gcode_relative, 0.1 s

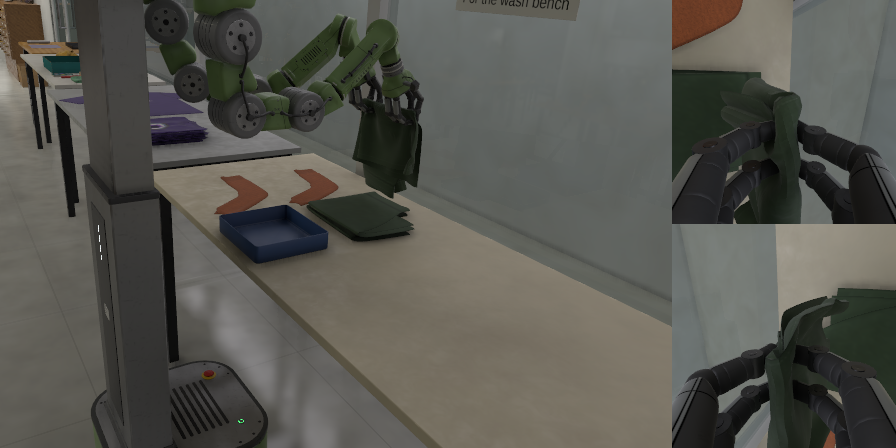R 649 -152 1130, 47 0 -88, -88 0 -47, 2, tips 19 -10 144, 18 8 143, -18 9 143, -18 -11 145. L 650 30 1128, 47 0 -88, 88 1 47, 1, tips 18 10 144, 18 -7 143, -18 -8 143, -18 9 144. Base. Camera -434 -1394 1459, 53 76 -38, 83 -55 6

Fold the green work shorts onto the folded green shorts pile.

T1 G91 G1 X0.0 Y-0.8 Z-0.1 A0.0 B0.0 C0.0 S0.0
T2 G91 G1 X0.0 Y-0.8 Z0.0 A0.0 B0.0 C0.0 S0.0
